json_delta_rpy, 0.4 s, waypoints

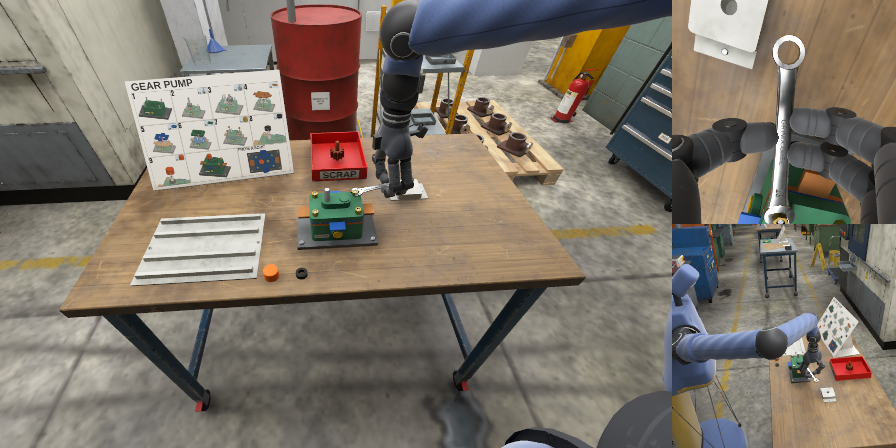R 726 -286 87, -3 0 -100, -99 -11 3, 7, tips 0 -16 158, 15 13 159, -15 14 159. Base. Head -12 45. Camera 137 -24 586, 69 -15 -71, -21 -98 0

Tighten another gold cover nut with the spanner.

{"arm": {"position": {"x": -22.7, "y": 0.8, "z": 0.3}, "rotation": {"roll": 0.1, "pitch": 0.5, "yaw": -13.7}, "grip": 0.00, "thumb": {"thumb_x": 0.0, "thumb_y": 15.1, "thumb_z": -8.6}, "index": {"index_x": 0.0, "index_y": -11.8, "index_z": -6.5}, "middle": {"middle_x": 0.0, "middle_y": -12.7, "middle_z": -7.2}}, "base": {"forward": -0.1, "left": -0.1, "turn_left": 0.0}}
